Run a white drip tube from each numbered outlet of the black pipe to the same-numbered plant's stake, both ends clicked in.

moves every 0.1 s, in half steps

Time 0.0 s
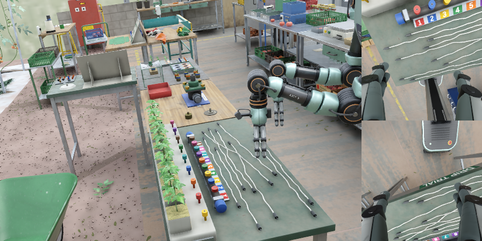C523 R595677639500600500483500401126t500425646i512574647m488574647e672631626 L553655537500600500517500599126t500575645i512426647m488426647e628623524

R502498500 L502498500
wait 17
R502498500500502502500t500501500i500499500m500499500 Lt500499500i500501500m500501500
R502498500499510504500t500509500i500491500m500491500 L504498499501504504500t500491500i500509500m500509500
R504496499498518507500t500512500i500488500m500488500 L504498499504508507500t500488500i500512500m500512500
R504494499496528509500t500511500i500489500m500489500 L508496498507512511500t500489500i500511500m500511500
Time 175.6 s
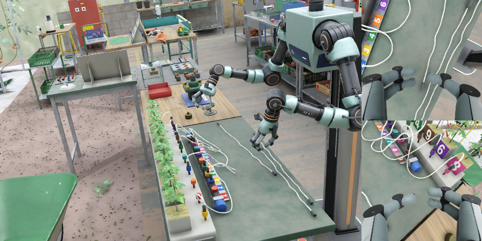C523 R505681703450570449414467538020t500481630i512518631m488518630e611658741 L565687585479596517586510550020t500519630i512482631m488482630e652653561

R564526511552462477500 L523526468484500483500
R560530508552462477500 L521526468484502485500
R555534507552462477500 L520528470484502485500
R550536504552462477500 L520530472484500483500
R544536502548464478500 L517528477484500485500
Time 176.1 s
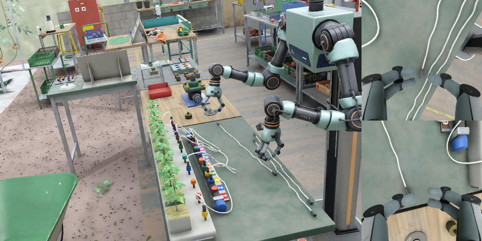C523 R522692707484597482402481489020t500481630i512518631m488518630e607659727 L571696576495600501587504549020t500519630i512482631m488482630e651656567

R537536501546466478500 L514526482486502485500
R527534500541470482500 L511524487488502486500
R520532499532476486500 L508522492489500490500
R517536502520486491500 L507526494
R513538503 L507526494
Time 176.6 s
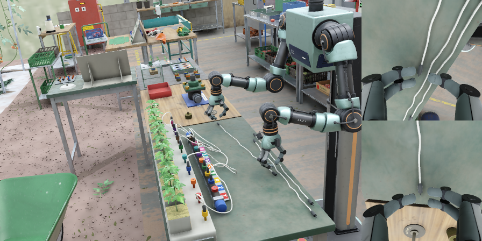C523 R528701707498600508406501467020t500481630i512518631m488518630e607659711 L573703572504600493588500548020t500519630i512482631m488482630e649659575

R509524502 L506516499
hold
R500500502
hold
hold
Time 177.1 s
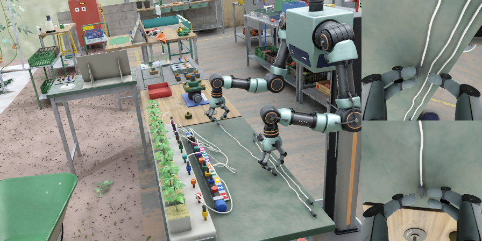C523 R529704708498600508406501467020t500481630i512518631m488518630e608659711 L573704572504600492588500548020t500519630i512482631m488482630e650659575

hold
R500510500500504502500 L498508499500516500500
R500522500500506502500 L495518497500532498500
R500526500500506502500 L495522497500528498500
R500524500 L498522499500516500500
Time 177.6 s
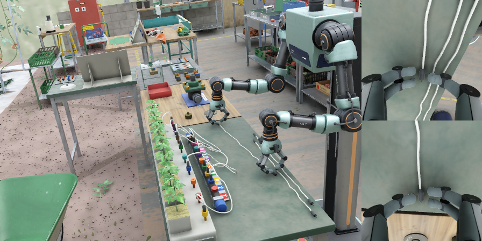C523 R528708708497600508405500470020t500481630i512518631m488518630e608660711 L572708571504600492595499532020t500519630i512482631m488482630e649660576

R502520501 L500520500
R502516501 L502516501498502500500
R502512501 L502510501
L502506501
R502502501
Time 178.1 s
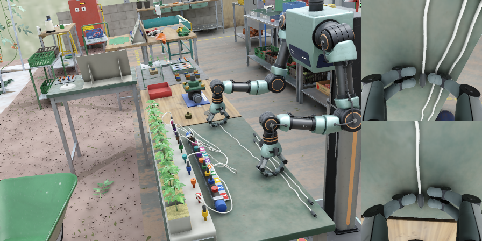C523 R528712708497600508405499470020t500481630i512518630m488518630e609660711 L572712571503600491595500531020t500519630i512482630m488482630e650661578

hold
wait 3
Rt500505500i500495500m500495500 Lt500495500i500505501m500504501
hold
Rm500495500 Li500505500m500505500
Rt500503500i500496500m500495500 Lt500497500i500505500m500505500
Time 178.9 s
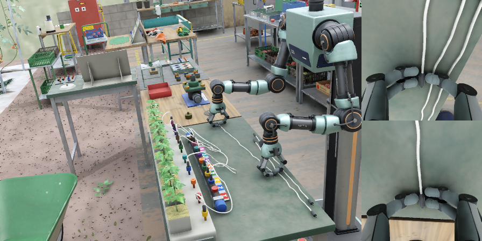C523 R528712708497600508405499470011t500485630i512513630m488513630e609660711 L572712571503600491595500531011t500515629i512487630m488486631e650661578

Rt500503500i500496501m500495500 Lt500497500i500505500m500505500
Rt500503500i500496501m500495500 Lt500497500i500505500m500505500
Rt500498500i500496501m500501500 Lt500502500i500505500m500500499
Ri500495500 Lt500502500i500505500
Ri500495500 Li500505500m500499499
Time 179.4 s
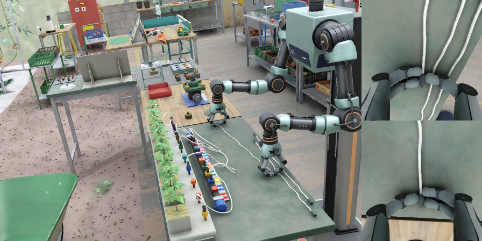C523 R528712708497600508405499470008t500485630i512508631m488512631e609660711 L572712571503600491595500531007t500515629i512493631m488488630e650661578

Ri500495500 Li500502500
Ri500495500 Lt500491495i500506496m500507497
Rt500506497i500497498m500496498 Lt500482489i500512491m500514492
Rt500516491i500491493m500488494 Lt500477483i500517487m500519488
Rt500523484i500485488m500482489 Lt500479485i500518488
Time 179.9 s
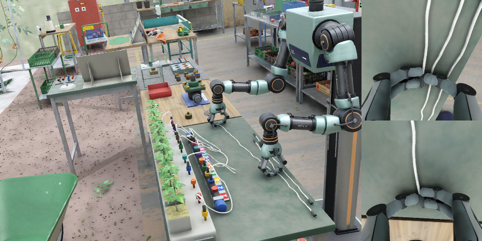C523 R528712708497600508405500470003t500487628i512505630m488510630e609660711 L572712571503600491595500531002t500512628i512494630m488490629e650661578

Rt500523483i500482487m500481488 Lt500479485m500518489
Rt500521484 Lt500482487i500516490m500516491
Rt500520485i500482488m500482489 Lt500484489i500514491m500515492
Rt500517488i500485490m500485491 Lt500481487i500516489m500517490
Rt500516490i500486491m500486492 Lt500479485i500518488m500518489
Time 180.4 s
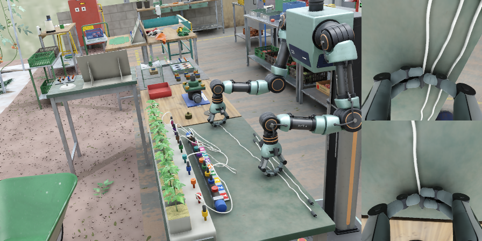C523 R528712708497600508405499470002t500489628i512505630m488510630e609660711 L572712571503600491595500531002t500511628i512494630m488490630e650661578

Lt500482488i500516490m500516491
Li500515490
R502488501494506501500 L500490502505498505500t500480485i500517488m500518489
R504472501484512504500 L497472505513496511500t500478483i500519486m500520487
R515446501471522509500 L490446519524494521500t500480485i500518488m500518489
R529420501458532512500 L479420540532490529500t500483488i500516490m500516491
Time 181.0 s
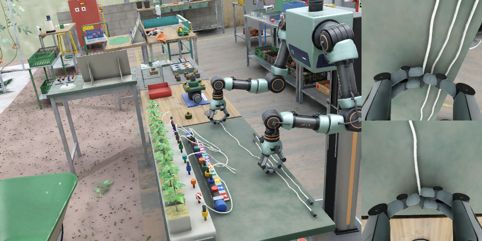C523 R529706707494600497402493479002t500489629i512506631m488510630e611661716 L571706573495600500594504534002t500511629i512494631m488490630e653657570

R543408500452536514500t500517488i500484490m500485491 L468408561537488532500i500515490
R553406497450536514500t500519486i500483488m500483489 L457404576539488534500t500481486i500517488m500518489
R554416495450536514500t500521484i500481487m500481488 L454414581541488531500t500479484i500519487m500519488
R552426493450536514500t500522483i500480486m500480487 L455424577541488533500t500478483i500520486m500520487
R544442493453532511500 L464442562536488530500
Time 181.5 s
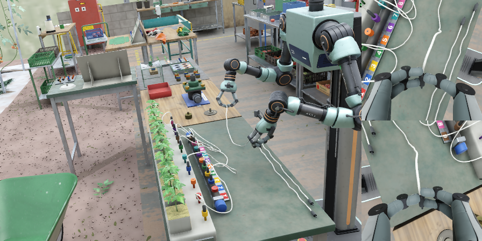C523 R541683705473588461404479519002t500489629i512505631m488510630e629660746 L559683593465588532586517548002t500511629i512495631m488490631e655650558

R532462494461528510500 L479464540529490526500
R517480496469522508500 L489482521523492519500
R508492498477514506500 L496492509518494514500t500479484i500518487m500519488
R502496500486508503500t500519486i500483488m500483489 L499498502511498510500t500482488i500515490m500516491
Rt500516489i500485491m500485492 Lt500483488m500515491
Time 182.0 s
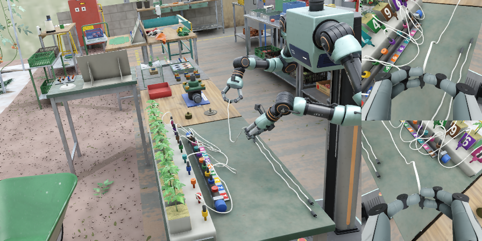C523 R545678704460575447411481540002t500489629i512505631m488510631e640649766 L555678599450574545580520557002t500511629i512495631m488491631e661646553

R502500500 L500500500500500502500
Ri500485490 Lt500483488
hold
R502498501
hold
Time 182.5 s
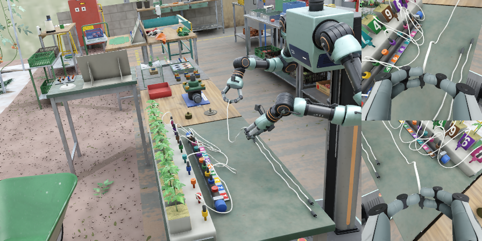C523 R545678704460574447411481540002t500488629i512505631m488510631e641649766 L555678599449574545580520557002t500511629i512495631m488491631e661645553

L504498499
hold
hold
hold
B500503500
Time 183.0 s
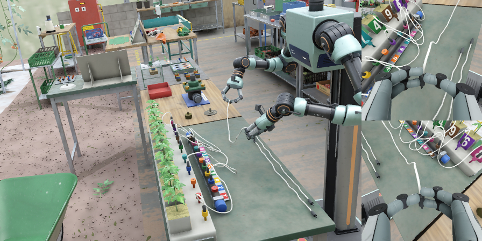C523 R545678704460574447411481540002t500488629i512505631m488510631e640649766 L555678599449574545580520557002t500511629i512495631m488491631e661645552

B499511500
B499522500
B498533499
B498544499
B497553499
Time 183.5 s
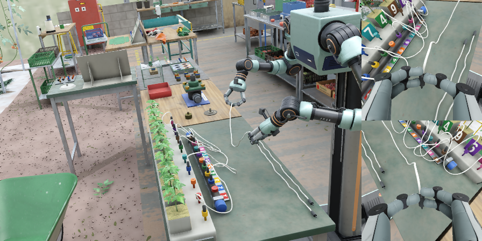C523 R548678689460574447411481541002t500488629i512505631m488510631e643650753 L557678584449574545580520557002t500511629i512495631m488491631e663645539

B497559500
B496564500
B496567499
B496566499
B496568499
